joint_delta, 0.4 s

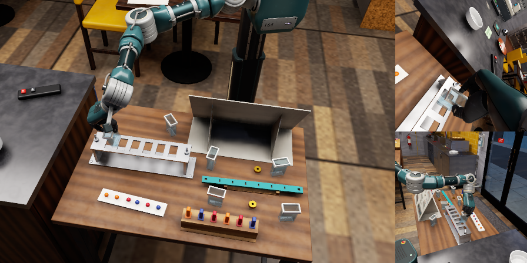R joints 48 78 -49 68 55 -100 87, 390 -651 198, -18 22 -96, -30 -94 -16, 17, tips 15 24 124, 15 67 125, 7 44 64, -10 41 58, -21 41 52. Torso joints 794. Base. Camera 1212 -525 1099, -64 14 -75, 18 98 4

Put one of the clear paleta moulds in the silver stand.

R471516497464517544475485t501512497i502489497m500501498r499501499l500500499 B500500500
